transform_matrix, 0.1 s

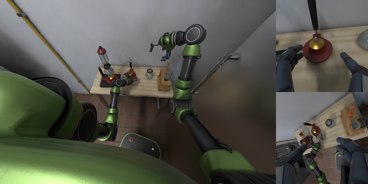R 626 93 373, 26 38 -89, -2 -92 -40, 76, tips 0 -47 146, 12 46 147, -12 46 147. L 640 306 55, 85 19 -50, 15 -98 -12, 100, tips 0 59 146, 12 -58 147, -12 -58 146. Camera 97 26 751, 49 19 -85, 36 -93 0
right matrix: 0.966 -0.022 0.259 0.626 -0.122 -0.918 0.378 0.093 0.230 -0.397 -0.889 0.373; gripper: 0.076; thumb: 0.000 -0.047 0.146; index: 0.012 0.046 0.147; middle: -0.012 0.046 0.147
left matrix: 0.509 0.146 0.849 0.640 -0.029 -0.982 0.186 0.306 0.861 -0.120 -0.495 0.055; gripper: 0.100; thumb: 0.000 0.059 0.146; index: 0.012 -0.058 0.147; middle: -0.012 -0.058 0.146

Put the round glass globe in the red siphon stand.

right matrix: 0.966 -0.022 0.259 0.627 -0.122 -0.918 0.378 0.093 0.229 -0.397 -0.889 0.372; thumb: 0.000 -0.048 0.146
left matrix: 0.555 0.116 0.824 0.644 0.046 -0.993 0.109 0.255 0.830 -0.023 -0.557 0.093; thumb: 0.000 0.060 0.145
